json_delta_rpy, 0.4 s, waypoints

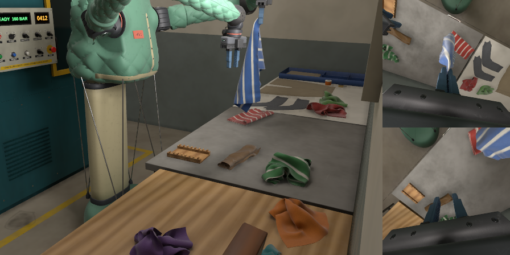R 696 -64 1143, 0 0 -100, 41 91 0, 30. L 722 185 1320, 0 0 -100, -25 97 0, 2. Base. Camera 1350 -1549 1393, -47 82 -32, 86 51 2

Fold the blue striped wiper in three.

{"right": {"position": {"x": -0.2, "y": -0.1, "z": 0.1}}, "left": {"position": {"x": 0.2, "y": -2.1, "z": 1.4}, "rotation": {"roll": -0.1, "pitch": 0.1, "yaw": -13.3}, "grip": 0.00}, "base": {"forward": 0.0, "left": -0.1, "turn_left": 0.0}}
